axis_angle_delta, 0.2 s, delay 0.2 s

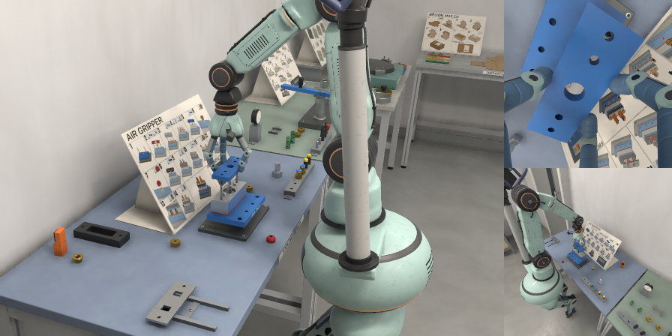R 311 -5 168, 0 1 -100, 100 0 0, 54, tips 0 -45 147, 26 16 145, -25 16 145. Base. Camera -201 1256 768, 30 -86 -41, -94 -34 3

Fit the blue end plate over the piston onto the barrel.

position: 0.1 0.0 -0.6; rotation: 0.31 0.81 -0.49 0.3; gripper: 3.8; thumb: 0.0 1.9 -0.5; index: 0.0 -1.1 -0.2; middle: 0.2 -1.2 -0.3
base: 0.0 0.0 0.0
